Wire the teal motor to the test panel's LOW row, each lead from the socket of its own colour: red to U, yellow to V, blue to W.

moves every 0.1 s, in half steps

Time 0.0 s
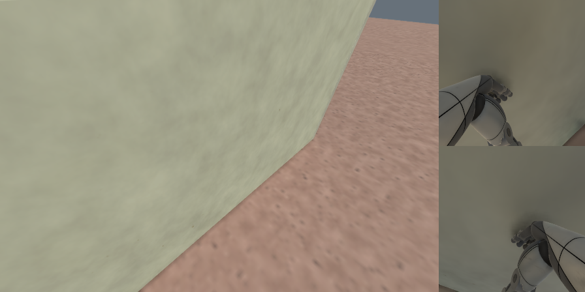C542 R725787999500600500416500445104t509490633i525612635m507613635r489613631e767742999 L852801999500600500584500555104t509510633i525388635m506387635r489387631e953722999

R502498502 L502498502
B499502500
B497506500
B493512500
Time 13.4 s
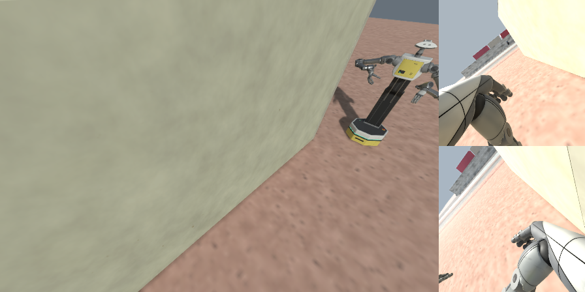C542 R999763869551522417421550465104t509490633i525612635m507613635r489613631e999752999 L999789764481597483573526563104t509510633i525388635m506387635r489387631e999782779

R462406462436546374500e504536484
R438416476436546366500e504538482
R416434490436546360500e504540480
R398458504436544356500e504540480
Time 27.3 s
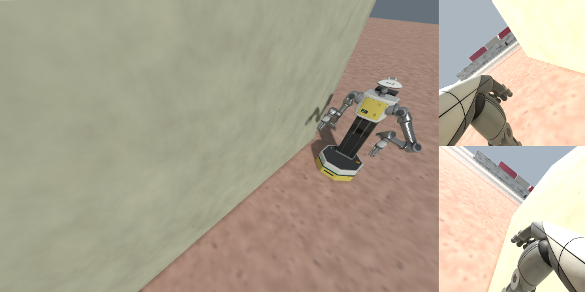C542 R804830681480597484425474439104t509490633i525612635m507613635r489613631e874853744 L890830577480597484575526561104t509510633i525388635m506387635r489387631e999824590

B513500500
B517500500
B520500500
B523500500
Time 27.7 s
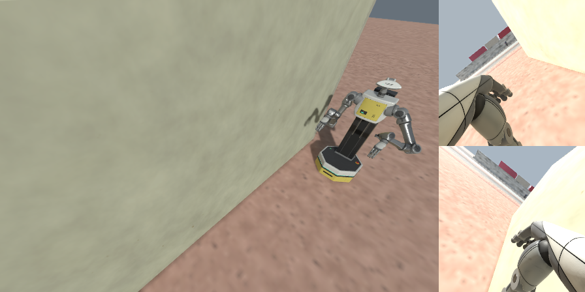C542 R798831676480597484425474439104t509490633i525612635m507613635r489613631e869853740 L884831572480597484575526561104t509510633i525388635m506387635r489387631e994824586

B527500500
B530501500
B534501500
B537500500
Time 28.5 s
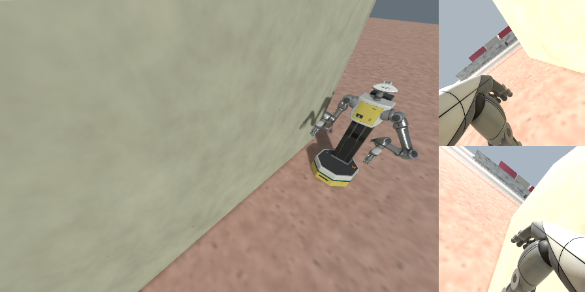C542 R777831658480597484425474439104t509490633i525612635m507613635r489613631e847853721 L862831554480597484575526561104t509510633i525388635m506387635r489387631e972824567

B551500500
B554501500
B556501500
B558501500
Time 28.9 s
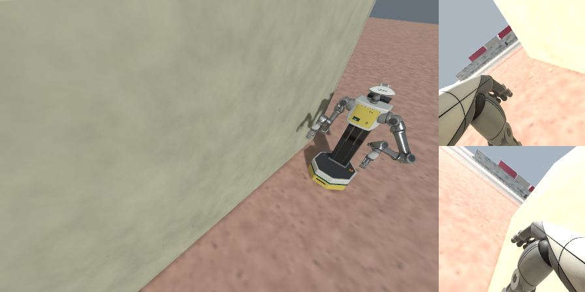C542 R758830642480597484425474439104t509490633i525612635m507613635r489613631e830853706 L843831537480597484575526561104t509510633i525388635m506387635r489387631e955824552

B560500500
B562501500
B564501500
B565501500
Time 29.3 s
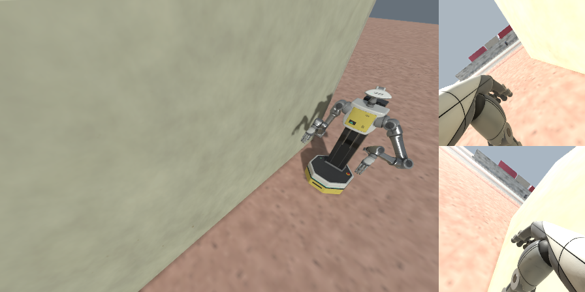C542 R738831625480597484425474439104t509490633i525612635m507613635r489613631e811853690 L824831521480597484575526561104t509510633i525388635m506387635r489387631e936824536

B567501500
B568501500
B569501500
B570501500
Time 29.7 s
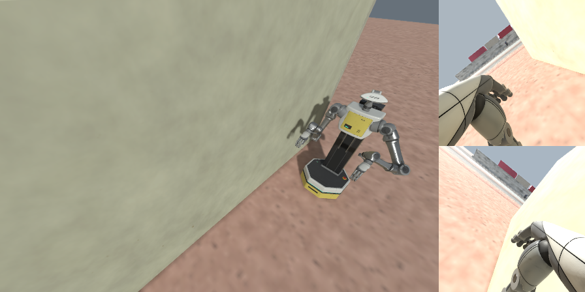C542 R719830609480597484425474439104t509490633i525612635m507613635r489613631e789853672 L805831505480597484575526561104t509510633i525388635m506387635r489387631e914824518

B570501500
B570501500
B571501500
B572501500
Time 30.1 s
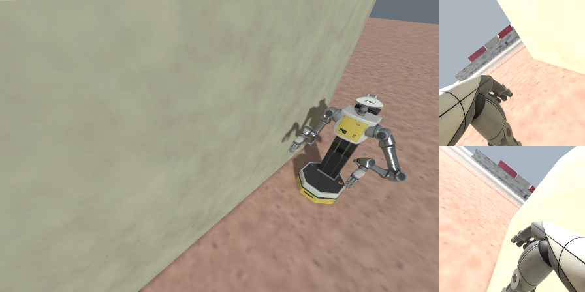C542 R694830588480597484425474439104t509490633i525612635m507613635r489613631e767853653 L780830484480597484575526561104t509510633i525388635m506387635r489387631e892824499

B572501500
B571501500
B571501500
B570501501
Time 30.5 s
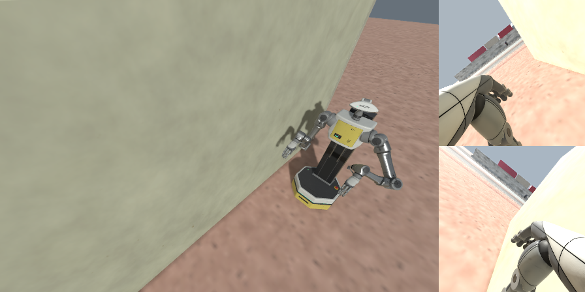C542 R674831571480597484425474439104t509490633i525612635m507613635r489613631e745853634 L760831467480597484575526561104t509510633i525388635m506387635r489387631e869824480

B569501500
B568501500
B567501500
B566501500
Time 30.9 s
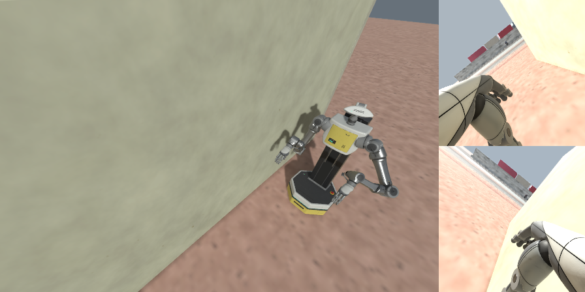C542 R650831550480597484425474439104t509490633i525612635m507613635r489613631e723853616 L736831446480597484575526561104t509510633i525388635m506387635r489387631e848824462

B564501500
B562500500
B561500500
B559501500
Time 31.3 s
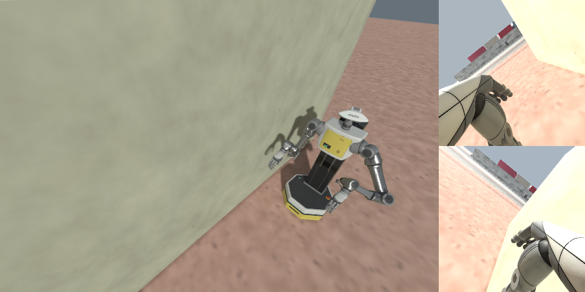C542 R630831534480597484425474439104t509490633i525612635m507613635r489613631e703853599 L716831430480597484575526561104t509510633i525388635m506387635r489387631e828824445

B556501500
B554501500
B552501500
B550501500
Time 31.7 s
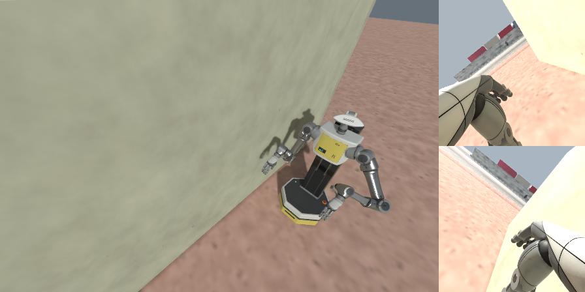C542 R616830521480597484425474439104t509490633i525612635m507613635r489613631e686853584 L701830417480597484575526561104t509510633i525388635m506387635r489387631e811824430

B546500500
B543500500
B540501500
B538501500
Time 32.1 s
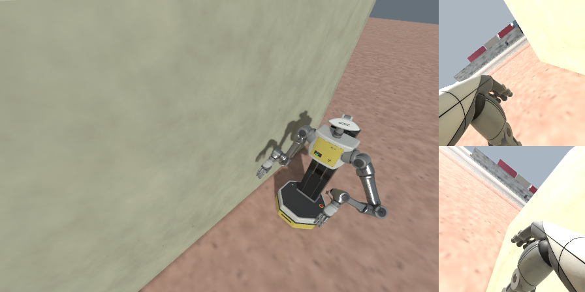C542 R600831508480597484425474439104t509490633i525612635m507613635r489613631e672853572 L686830404480597484575526561104t509510633i525388635m506387635r489387631e797824418

B535500500
B532500500
B528500500
B524501500
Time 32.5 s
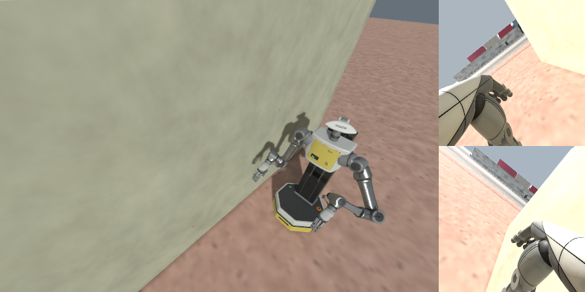C542 R590831500480597484425474439104t509490633i525612635m507613635r489613631e661853564 L676831396480597484575526561104t509510633i525388635m506387635r489387631e786824410

B521500500
B518500500
B514500500
B510501500
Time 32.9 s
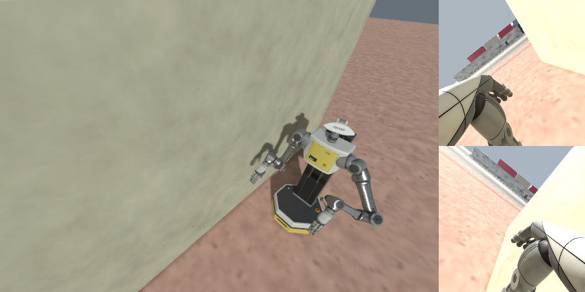C542 R585831496480597484425474439104t509490633i525612635m507613635r489613631e656853559 L671831392480597484575526561104t509510633i525388635m506387635r489387631e781824405

B507500500
hold
B502500500
B504500500
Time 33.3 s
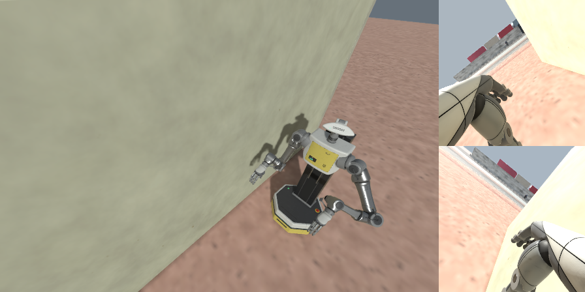C542 R584830495480597484425474439104t509490633i525612635m507613635r489613631e654853558 L670830390480597484575526561104t509510633i525388635m506387635r489387631e779824404

B507500500
B511500500
B515501500
B519501500
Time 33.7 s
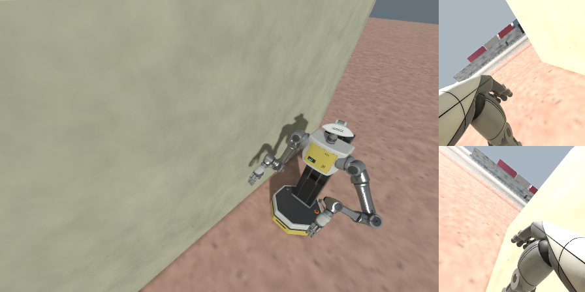C542 R580831491480597484425474439104t509490633i525612635m507613635r489613631e651853555 L666831387480597484575526561104t509510633i525388635m506387635r489387631e776824401

B522500500
B525500500
B528500500
B532501500
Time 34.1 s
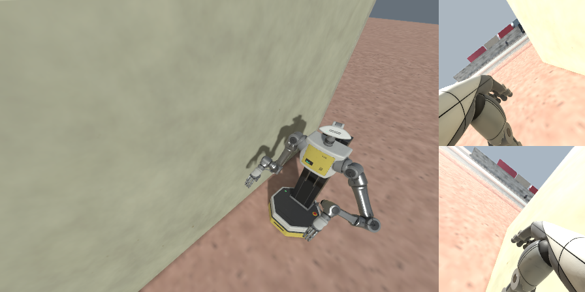C542 R572830484480597484425474439104t509490633i525612635m506613635r489613631e643853548 L658830380480597484575526561104t509510633i525388635m506387635r489387631e768824394

B535500500
B539501500
B542500500
B544501500
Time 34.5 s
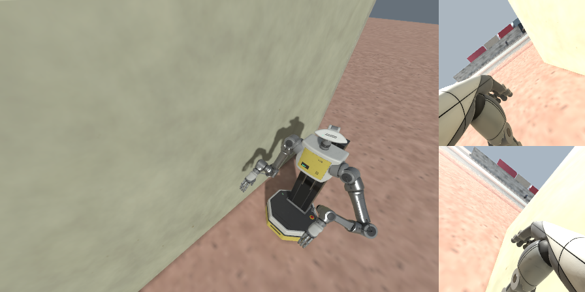C542 R561830475480597484425474439104t509490633i525612635m507613635r489613631e631853538 L647831371480597484575526561104t509510633i525388635m506387635r489387631e756824384

B547500500
B549501500
B552501500
B555501500
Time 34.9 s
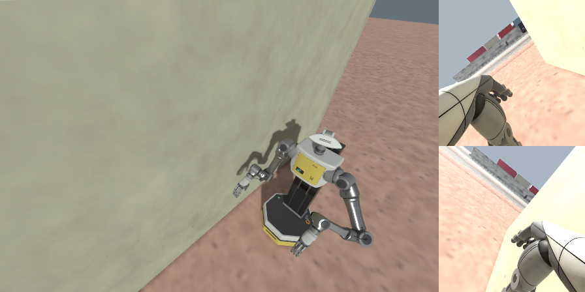C542 R546830462480597484425474439104t509490633i525612635m507613635r489613631e616853525 L632830358480597484575526561104t509510633i525388635m506387635r489387631e741824371

B557501500
B559501500
B560501500
B563500501
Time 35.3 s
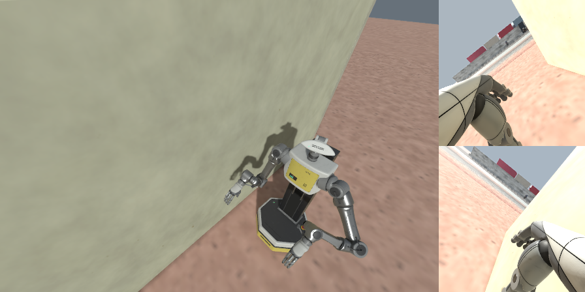C542 R525830444480597484425474439104t509490633i525612635m507613635r489613631e598853509 L611831340480597484575526561104t509510633i525388635m506387635r489387631e723824355

B564501501
B566501500
B567501499
B568501500
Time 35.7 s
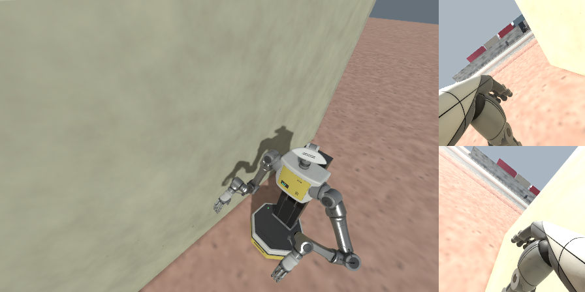C542 R504831427480597484425474439104t509490633i525612635m507613635r489613631e577853492 L590831322480597484575526561104t509510633i525388635m506387635r489387631e702824338

B569501500
B570501500
B571501500
B572501500
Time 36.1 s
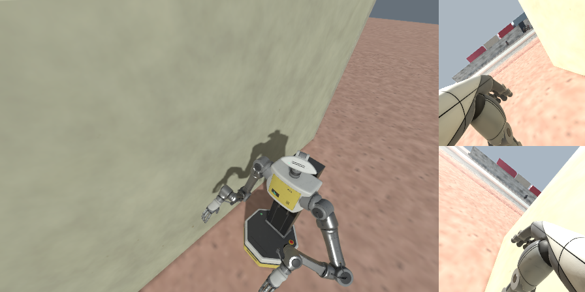C542 R485830410480597484425474439104t509490633i525612635m507613635r489613631e555853473 L571830306480597484575526561104t509510633i525388635m506387635r489387631e680824319

B571501500
B571501500
B571501500
B571501500
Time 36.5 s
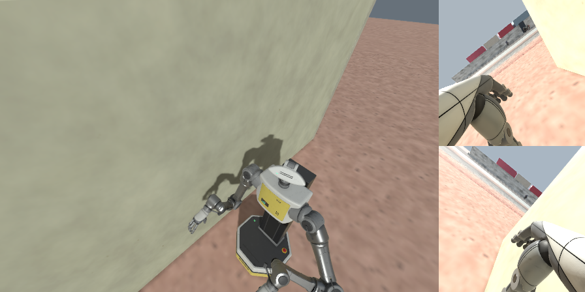C542 R460830389480597484425474439104t509490633i525612635m507613635r489613631e533853454 L546831285480597484575526561104t509510633i525388635m506387635r489387631e658824300

B571501500
B570501500
B569500500
B567501500
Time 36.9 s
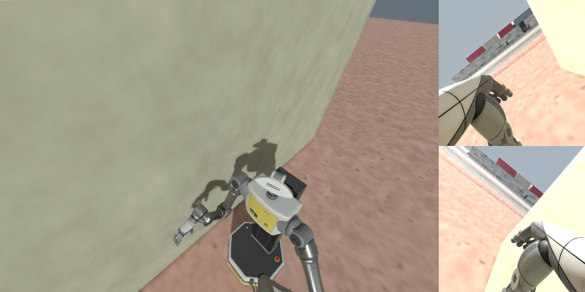C542 R438831370480597484425474439104t509490633i525612635m507613635r489613631e510853435 L523831266480597484575526561104t509510633i525388635m506387635r489387631e636824281

B566501501
B565501500
B564500500
B562501500
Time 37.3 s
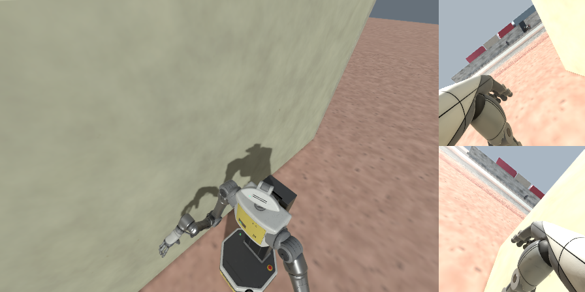C542 R417831353480597484425474439104t509490633i525612635m507613635r489613631e490853418 L503831248480597484575526561104t509510633i525388635m506387635r489387631e615824264

B560501500
B558501500
L502498502 B555501500
B553501500
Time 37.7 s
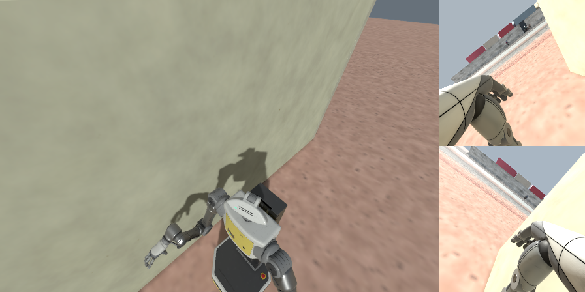C542 R399831337480597484425474439104t509490633i525612635m507613635r489613631e471853402 L485831233480597484575526561104t509510633i525388635m506387635r489387631e597824248

B551500500
B548500500
B546501500
B543501500
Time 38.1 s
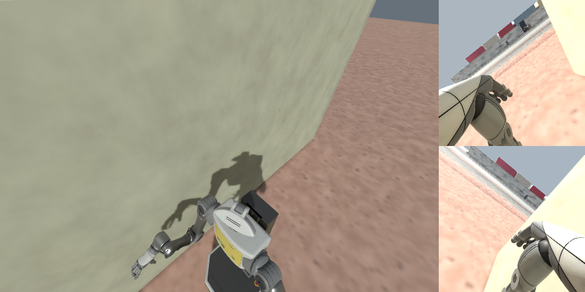C542 R386831326480597484425474439104t509490633i525612635m507613635r489613631e456853389 L472831222480597484575526561104t509510633i525388635m506387635r489387631e581824235

B540501500
B536500500
B533500500
B531500500
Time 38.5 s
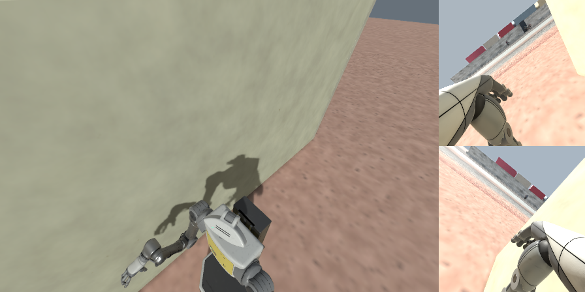C542 R373831315480597484425474439104t509490633i525612635m507613635r489613631e444853379 L459831211480597484575526561104t509510633i525388635m506387635r489387631e570824225

B528501500
B524501500
B520500500
B516500500
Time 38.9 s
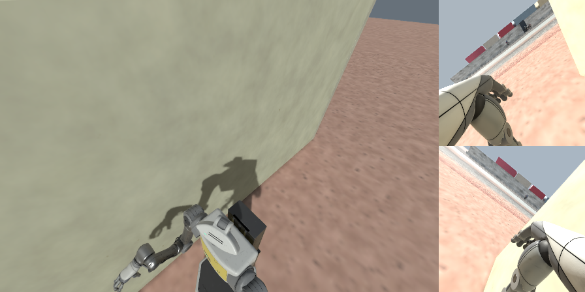C542 R366831308480597484425474439104t509490633i525612635m507613635r489613631e436853372 L452831204480597484575526561104t509510633i525388635m506387635r489387631e562824218

B513500500
B510500500
B506500500
hold
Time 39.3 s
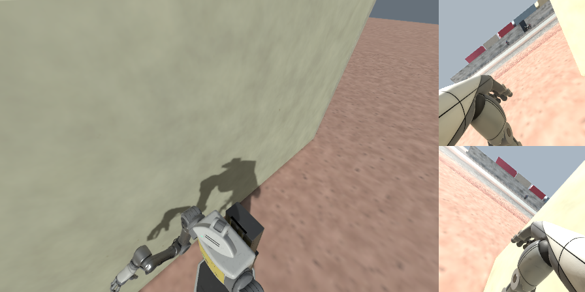C542 R363831306480597484425474439104t509490633i525612635m507613635r489613631e433853369 L449831202480597484575525562104t509510633i525388635m506387635r489387631e558824216

hold
hold
hold
hold
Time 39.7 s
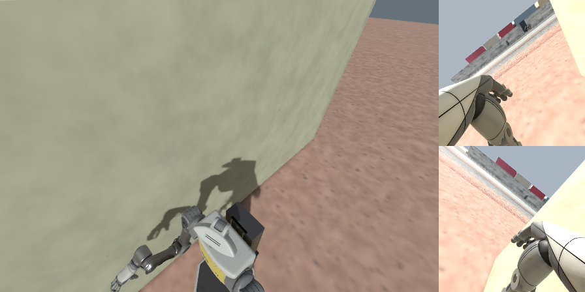C542 R363831306480597484425474439104t509490633i525612635m507613635r489613631e433853369 L449831202480597484575526561104t509510633i525388635m506387635r489387631e558824216

hold
hold
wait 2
B503500500
B506500500
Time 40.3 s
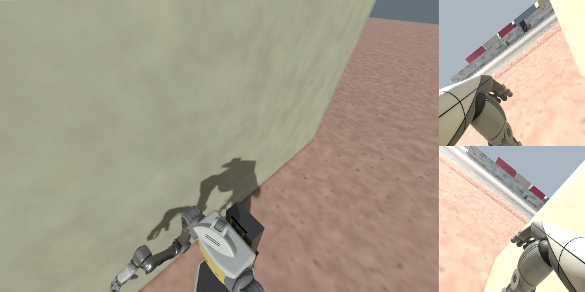C542 R363830306480597484425474439104t509490633i525612635m507613635r489613631e433853369 L449830202480597484575526561104t509510633i525388635m506387635r489387631e558824216

B510500500
B512500500
B516500500
B519500500
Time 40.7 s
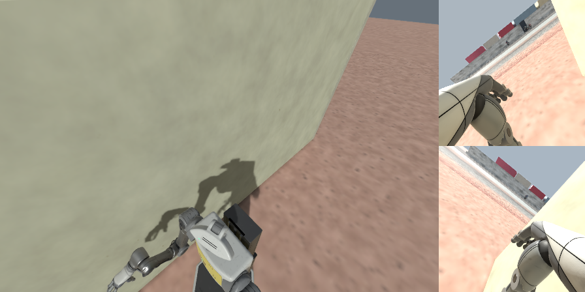C542 R360831304480597484425474439104t509490633i525612635m507613635r489613631e429853366 L446831200480597484575526561104t509510633i525388635m506387635r489387631e554824212

B522500500
B524501500
B528501500
B531500500
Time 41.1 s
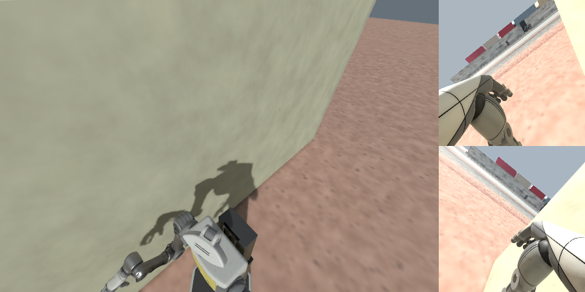C542 R352830297480597484425474439104t509490633i525612635m507613635r489613631e422853360 L438830193480597484575526561104t509510633i525388635m506387635r489387631e547824206

B534500500
B536500500
B539501500
B542500500
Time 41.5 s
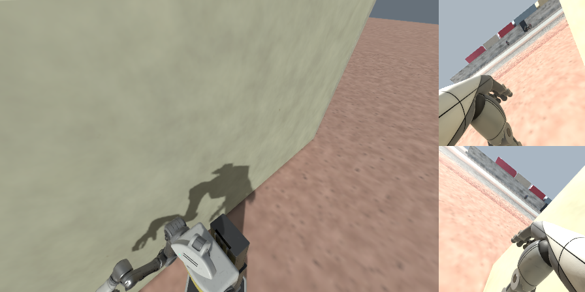C542 R340830287480597484425474439104t509490633i525612635m507613635r489613631e410853350 L426830183480597484575526561104t509510633i525388635m506387635r489387631e535824196

B545500500
B547500500
B549501500
B552501500
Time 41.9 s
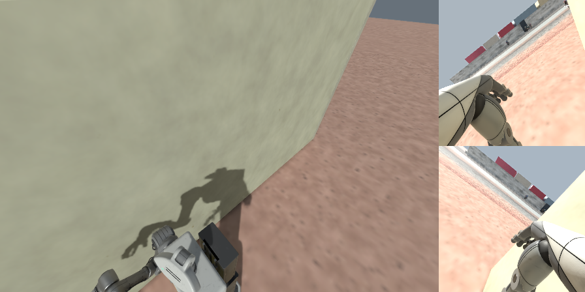C542 R325831275480597484425474439104t509490633i525612635m507613635r489613631e395853338 L411831171480597484575526561104t509510633i525388635m506387635r489387631e521824184

B554501500
B556501500
B558500499
B560500499
